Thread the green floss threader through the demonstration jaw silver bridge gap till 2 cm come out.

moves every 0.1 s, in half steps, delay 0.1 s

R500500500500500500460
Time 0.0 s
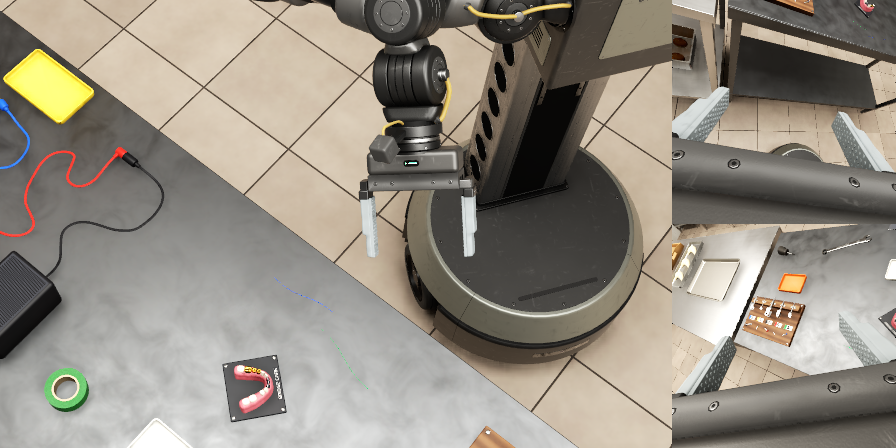C564 R537800394509560420405528511110e483770485 L678838416432562461438480576110e771815478

R493514501501496501460e491516506
R480536502503488506460e480548511
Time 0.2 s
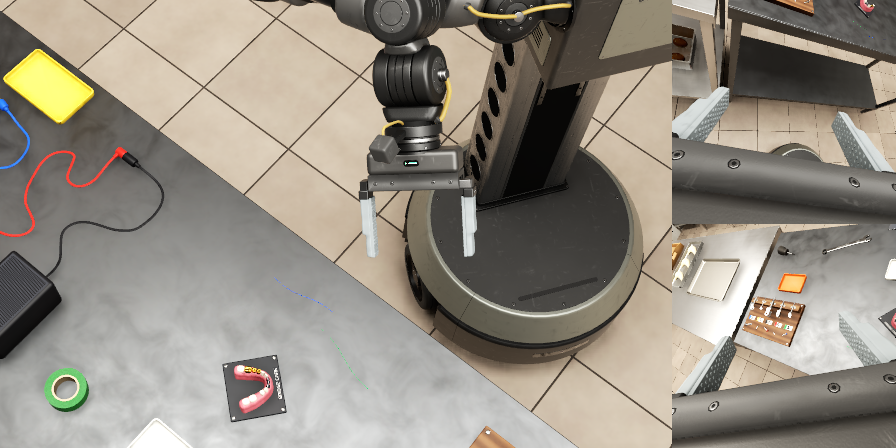C564 R536801394509560421404528510096e483771485 L678838416432562461438480576110e771815478

R467558504503482509460e474572517
R462570504504478510460e475570529
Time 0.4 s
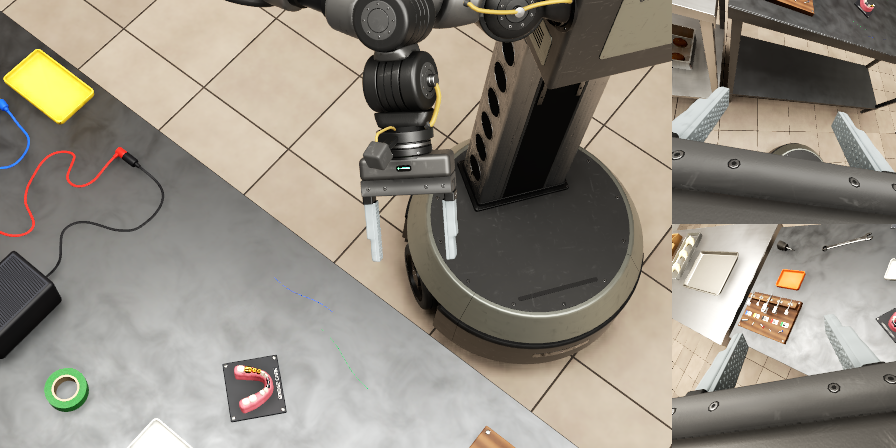C564 R533807395512561422403525504068e480779487 L678838416432562461438480576110e771815478

R462574504504476510460e486538549
R457582505505474511460e493514562
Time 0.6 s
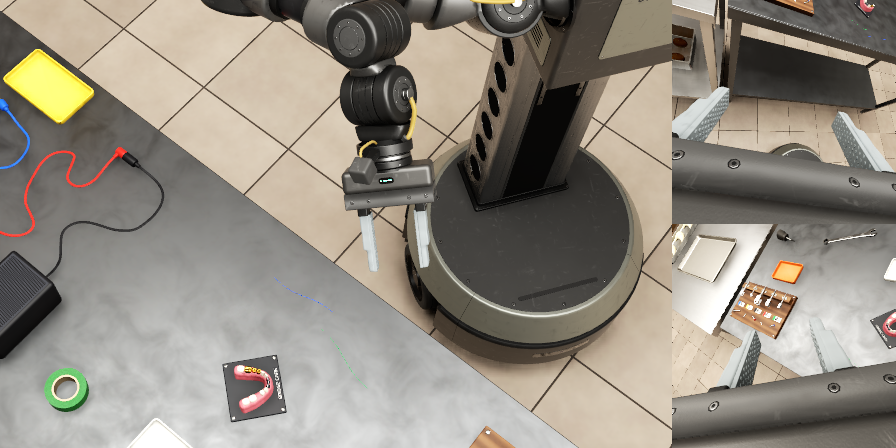C564 R529814395517563424402521496039e478784492 L678838415432562461438480576110e771815478

R452592508507472513461
R449596508507472513500
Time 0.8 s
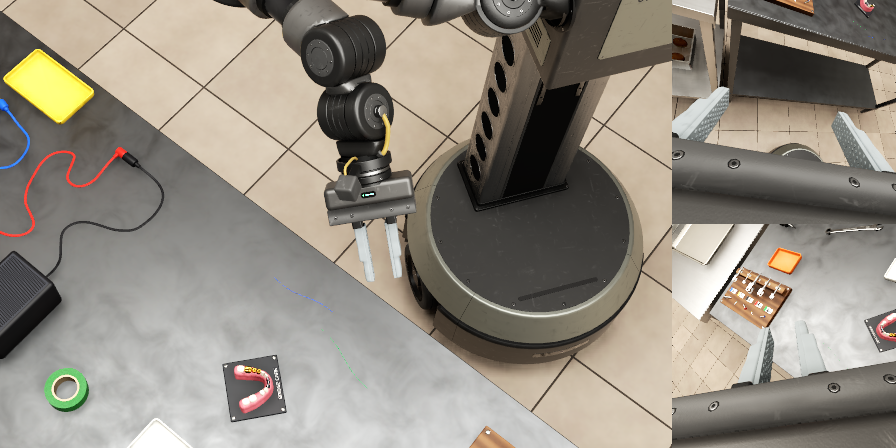C564 R525824395522565427402517486010e477785498 L678838416432562461438480576110e771815478

R448600506507470513500
R448598506507470513500
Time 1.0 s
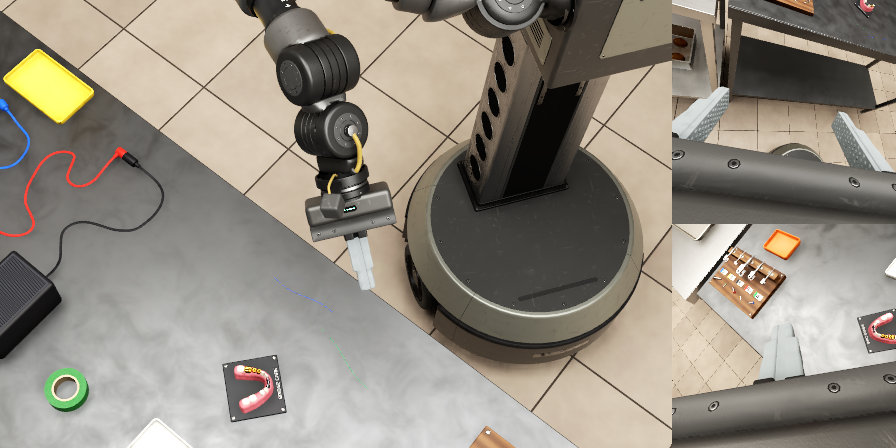C564 R519834396526568432404513476000e477787501 L678838416432562461438480576110e771815478

R448598506507470516500
R449596508507470516500
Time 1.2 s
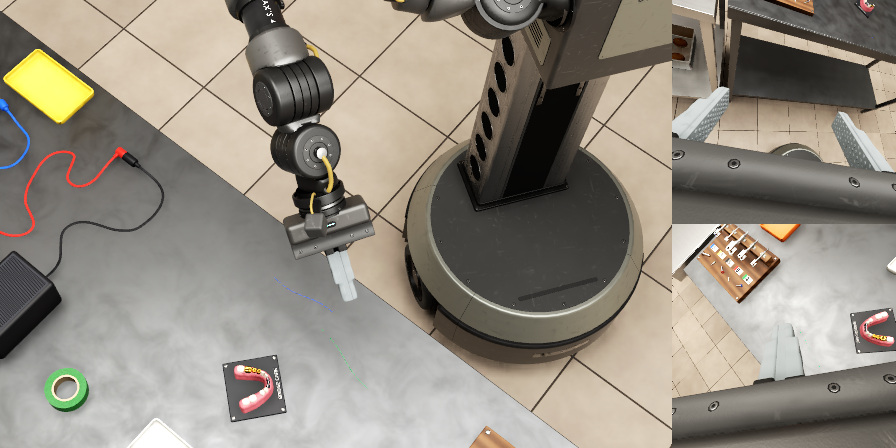C564 R513844396530571436407509466000e477788501 L678838415432562461438480576110e771815478

R450596509507470513500
R449596508507470513500
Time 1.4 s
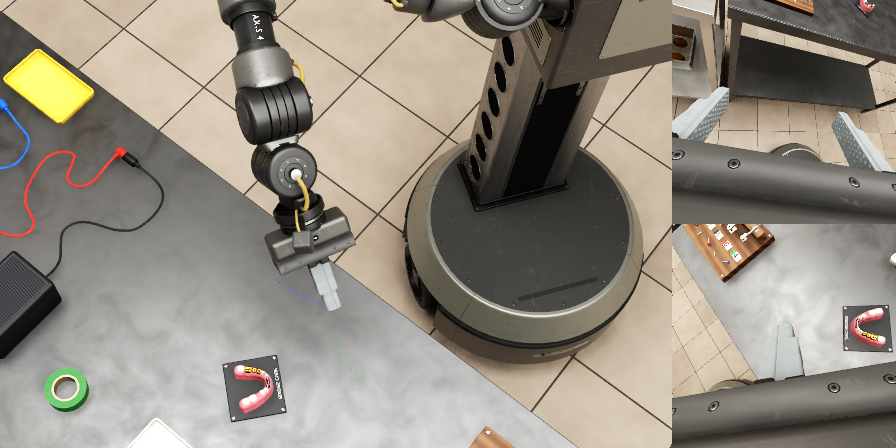C564 R508854397533574441411505456000e477788499 L678838416432562461438480576110e771815478

R448594506505470514500
R459574506504476510500
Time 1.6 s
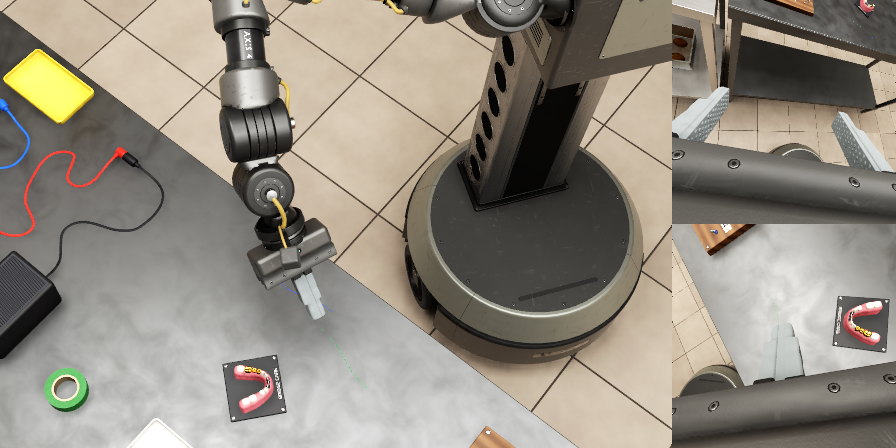C564 R503864398536577447416502446000e476790495 L678838416432562461438480576110e771815478

R472552505504484507500
R487526504
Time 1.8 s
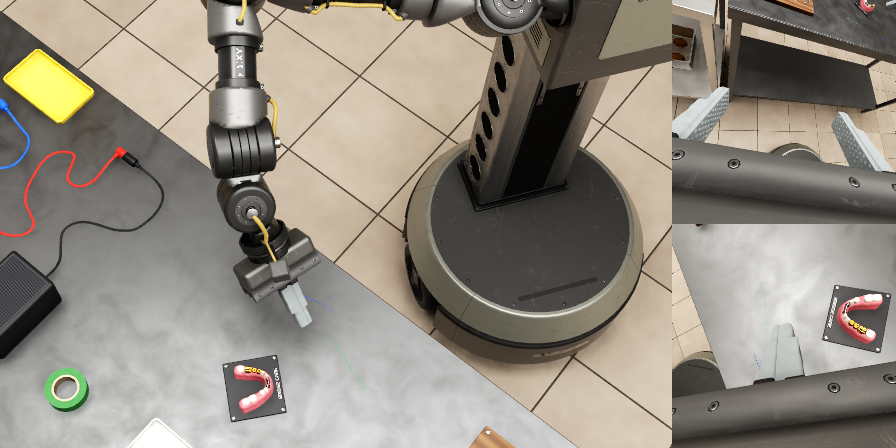C564 R499871398537578450420501441000e476791492 L678838415432562461438480576110e771815478

R497508503500498503500
hold
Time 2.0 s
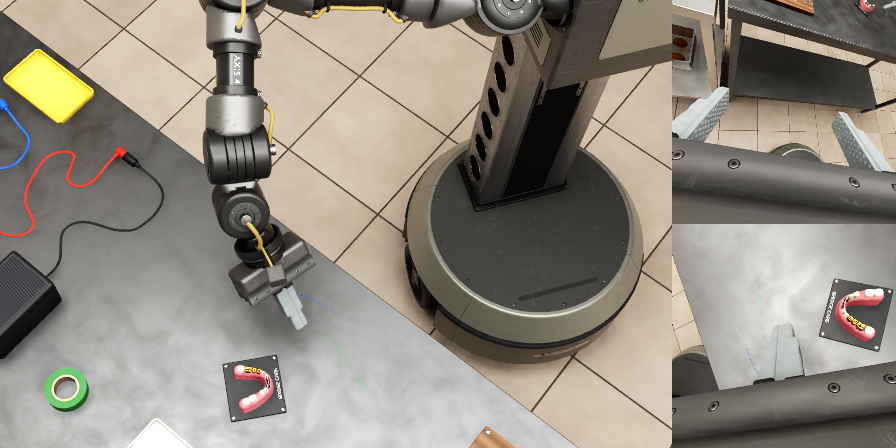C564 R499872399537579451420500440000e476791491 L678838415432562461438480576110e771815478

R500498500
hold
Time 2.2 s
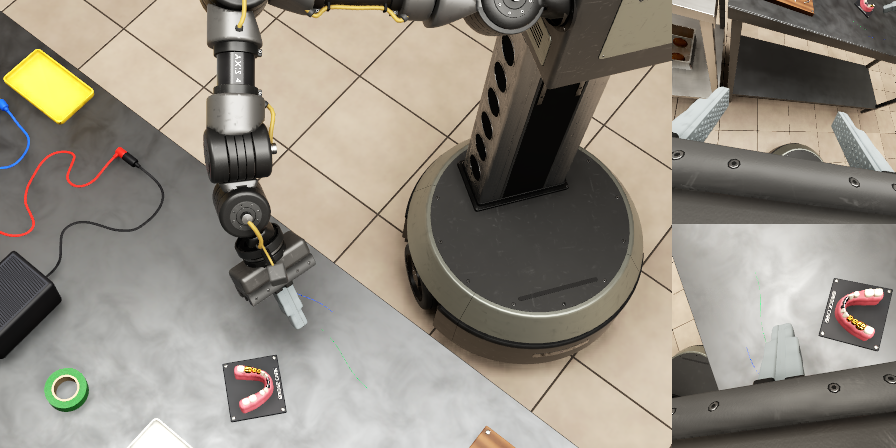C564 R499872399537579451420500440000e476791492 L678838416432562461438480576110e771815478

hold
R511506495510502504510
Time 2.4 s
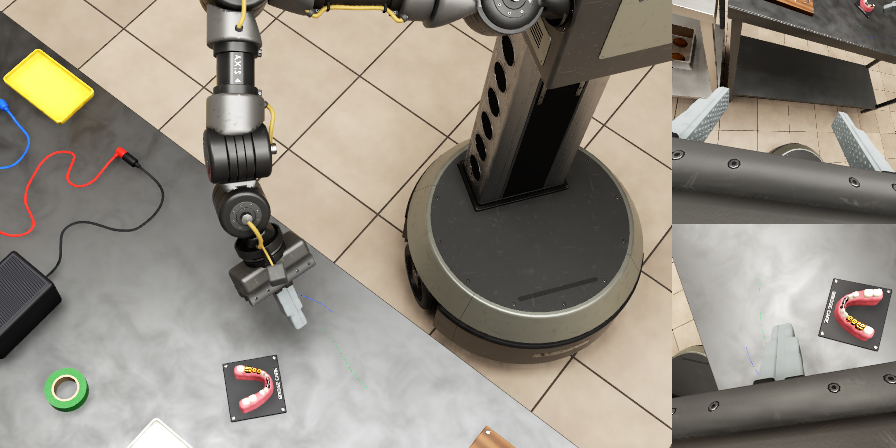C564 R499872398537579451420500440000e476791492 L678838415432562461438480576110e771815478

R523514489521504513509
R533522485531506520500
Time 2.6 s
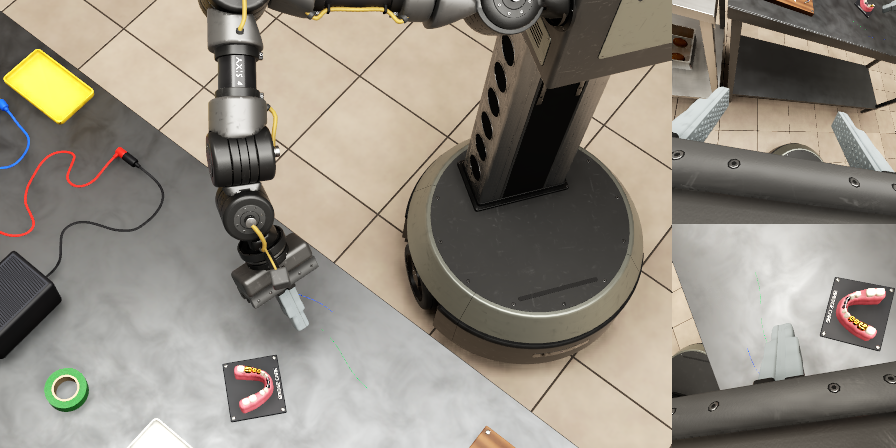C564 R501873398533583456419501441000e477792487 L678838416432562461438480576110e771815478

R540528484535510525500
R541532482539510526500
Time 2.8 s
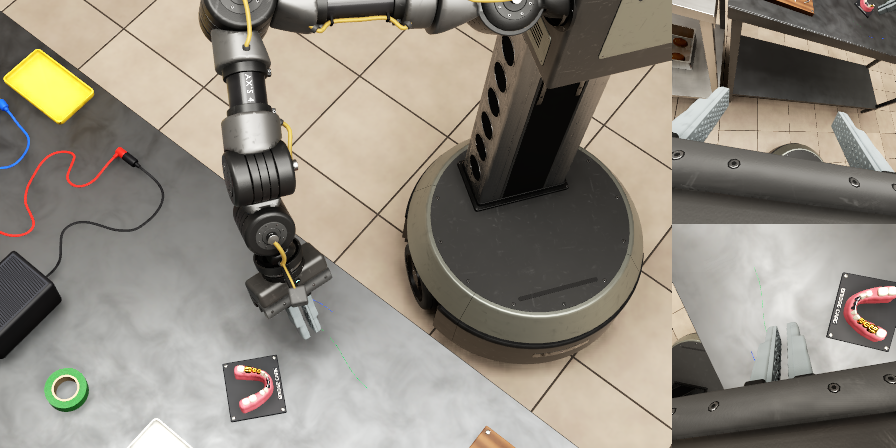C564 R505876396525591466417501444008e478796478 L678838416432562461438480576110e771815478

R538530485538508525500
R530524491528506517500
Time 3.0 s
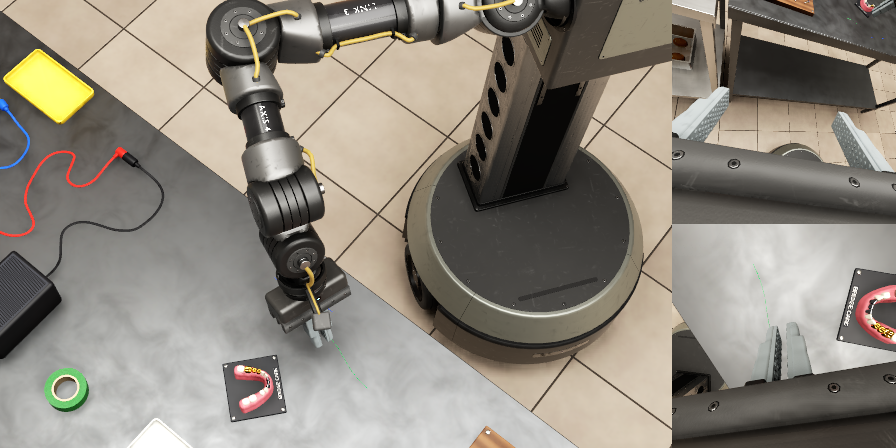C564 R509879394516596478416502446008e480805467 L678838415432562461438480576110e771815478

R517516495517504512500
R511510497511502509500e516516459
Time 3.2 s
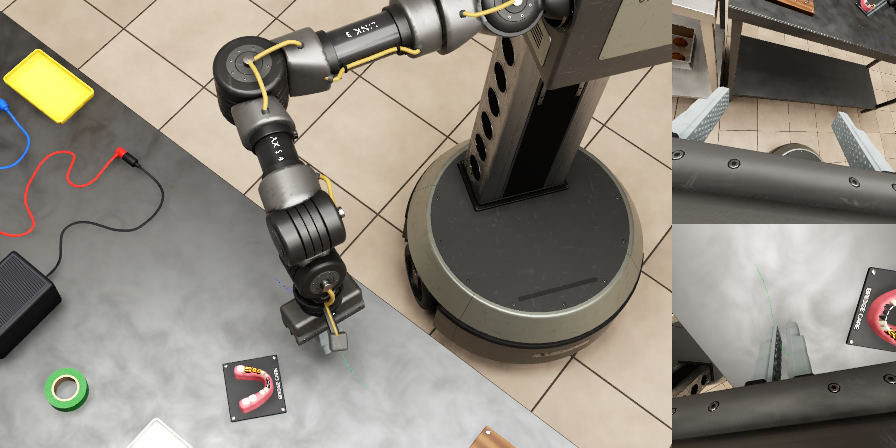C564 R511881393511598484415501448008e483810460 L678838415432562461438480576110e771815478

R516512499510502507500e516498465 Le501498499
R514510495508502506500e516484468 Le501500499
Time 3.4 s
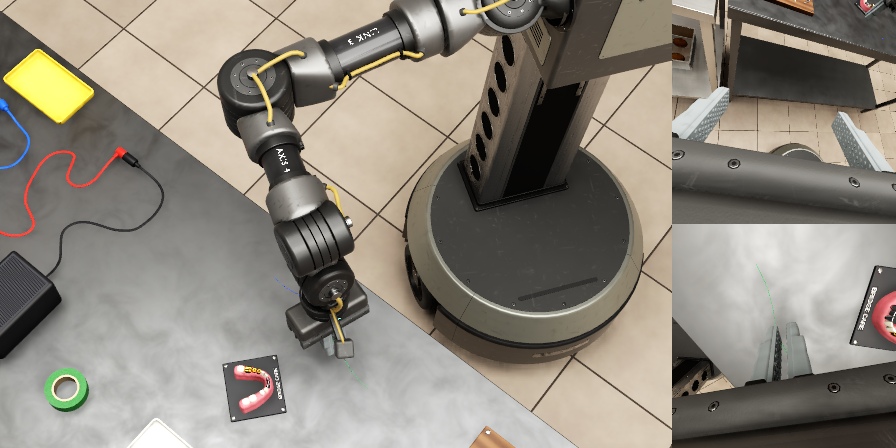C564 R512882393509599487414501449008e484810457 L678838416432562461438480576110e771815478

R510508496510502507500e515482469
R507506496510502507500e515484469
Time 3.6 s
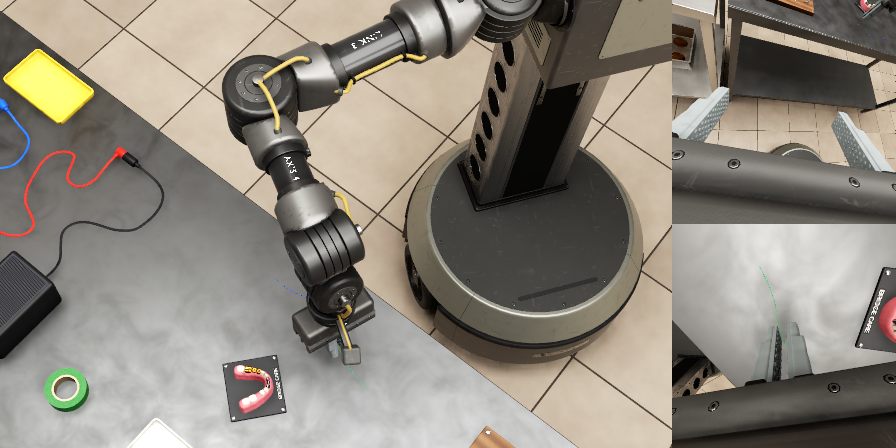C564 R514883392507599490414501449008e486808454 L678838415432562461438480576110e771815478

R509510497510502507500e517490469
R509516497508504506500e517496469
